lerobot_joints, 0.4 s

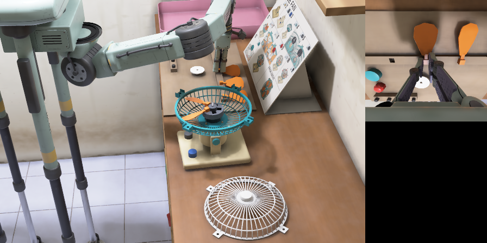R joints 17 108 -97 99 -69 82 74, 647 277 44, -7 -1 -100, 8 -100 0, 11. Torso joints 609. Base. Camera 578 -1473 1084, -3 81 -59, 100 2 -3
{"j1.pos": 16.9, "j2.pos": 108.1, "j3.pos": -96.7, "j4.pos": 98.6, "j5.pos": -69.0, "j6.pos": 82.1, "j7.pos": 73.9, "grip.pos": 9, "t1.pos": 609.0, "forward.pos": 0.0, "left.pos": 0.0, "turn_left.pos": 0.0}

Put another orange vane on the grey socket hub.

{"j1.pos": 20.6, "j2.pos": 109.1, "j3.pos": -92.0, "j4.pos": 100.0, "j5.pos": -67.6, "j6.pos": 85.6, "j7.pos": 76.5, "grip.pos": 0, "t1.pos": 608.3, "forward.pos": 0.0, "left.pos": 0.0, "turn_left.pos": 0.0}
